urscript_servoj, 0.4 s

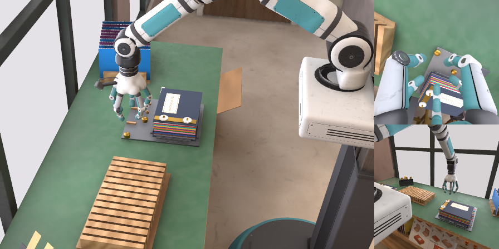R joints -1 55 77 -1 49 116, 689 12 119, -3 -1 -100, -40 -92 3, 66, tips 0 -48 147, 36 -12 147, 22 31 147, -22 30 147, -36 -12 147. Torso joints 784. Base. Camera 323 1270 1076, 11 -78 -61, -98 -18 6
servoj([-0.0221, 0.9684, 1.3525, -0.0143, 0.8535, 2.0160])
rq_move(149)
set_thumb([0.000, -0.048, 0.147])
set_index([0.036, -0.012, 0.147])
set_middle([0.022, 0.031, 0.147])
set_ring([-0.022, 0.030, 0.147])
set_little([-0.036, -0.012, 0.147])
set_torso([0.784])
set_base([0.000, 0.000, 0.0000])

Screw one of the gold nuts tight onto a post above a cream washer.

servoj([-0.0260, 1.0225, 1.2936, 0.0010, 0.8321, 1.8461])
rq_move(193)
set_thumb([0.000, -0.030, 0.147])
set_index([0.025, -0.008, 0.147])
set_middle([0.014, 0.020, 0.146])
set_ring([-0.015, 0.020, 0.146])
set_little([-0.024, -0.008, 0.147])
set_base([0.000, 0.000, -0.0001])
